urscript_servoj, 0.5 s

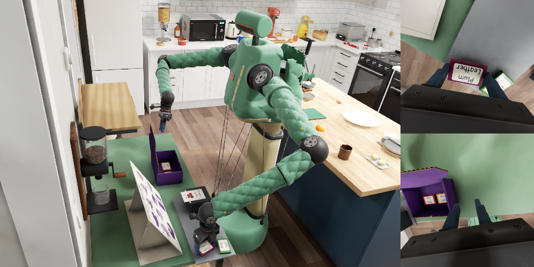R joints 68 47 -92 128 55 -72 86, 591 -76 181, 22 20 -96, 0 -98 -21, 35. L joints 38 83 -70 90 83 -58 -63, 576 753 39, 1 0 -100, -95 -32 -1, 79. Torso joints 841. Base. Camera 970 1633 1194, -30 -81 -51, -95 32 6
servoj([1.1891, 0.8125, -1.6112, 2.2316, 0.9598, -1.2538, 1.5073]) # right
rq_move(174) # right
servoj([0.6584, 1.4461, -1.2151, 1.5779, 1.4443, -1.0089, -1.0960]) # left
rq_move(72) # left
set_torso([0.841])
set_base([0.000, 0.000, 0.0000])

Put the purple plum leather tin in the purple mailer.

servoj([1.1891, 0.8120, -1.6111, 2.2298, 0.9607, -1.2532, 1.5061]) # right
servoj([0.7084, 1.4753, -1.1561, 1.7229, 1.4436, -1.1941, -1.0293]) # left
rq_move(100) # left
set_base([0.000, 0.000, -0.0003])
